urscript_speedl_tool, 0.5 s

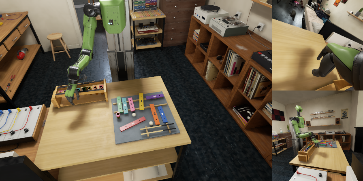R -471 856 834, 3 100 0, -39 1 -92, 25, tips 15 19 124, 15 74 126, 6 44 74, -10 40 66. Base. Camera 981, -2 68 74, 100 3 0

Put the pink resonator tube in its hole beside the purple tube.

speedl(in_tool([0.003, 0.001, 0.000, 0.00, 0.00, 0.00]), a=5)
rq_move(189)
set_thumb([0.000, 0.000, 0.000])
set_index([0.000, 0.000, 0.000])
set_middle([0.000, 0.000, 0.000])
set_ring([0.000, 0.000, 0.000])
set_base([0.000, 0.000, 0.438])
